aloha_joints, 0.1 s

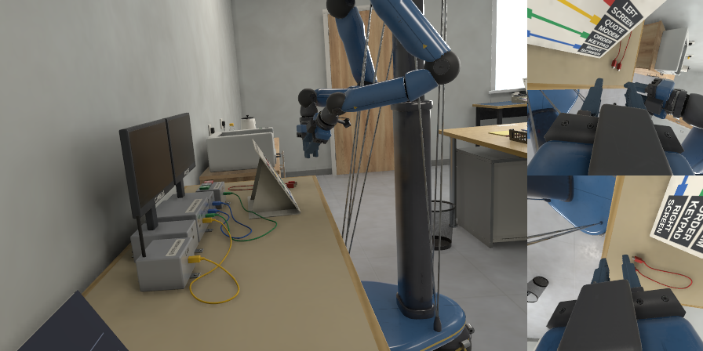R joints -33 -26 121 0 -94 -82, 242 -111 142, 0 0 -100, 91 43 0, 27. L joints -23 -43 124 38 -44 14, 257 38 202, 42 -64 -64, 0 -71 71, 44. Torso joints 816. Base. Camera 336 1561 411, 6 -98 -20, -99 -4 -9
[-0.394, -0.747, 2.173, 0.668, -0.765, 0.247, 0.46, -0.578, -0.457, 2.105, -0.001, -1.644, -1.432, 0.28, 0.816, 0.000, 0.000, 0.000]

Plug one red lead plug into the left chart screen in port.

[-0.378, -0.748, 2.172, 0.681, -0.774, 0.227, 0.46, -0.584, -0.454, 2.103, -0.002, -1.647, -1.426, 0.28, 0.816, -0.002, -0.028, 0.000]
